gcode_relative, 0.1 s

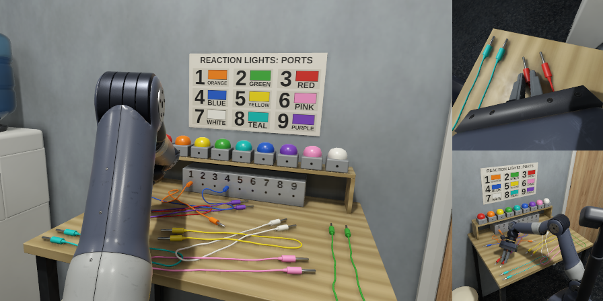R 444 287 836, -38 56 -74, 83 56 0, 13. Base. Camera -175 -219 1175, 94 28 -20, 29 -96 3

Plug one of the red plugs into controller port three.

G91 G1 X0.0 Y0.0 Z4.0 A0.0 B0.0 C0.0 S0.4
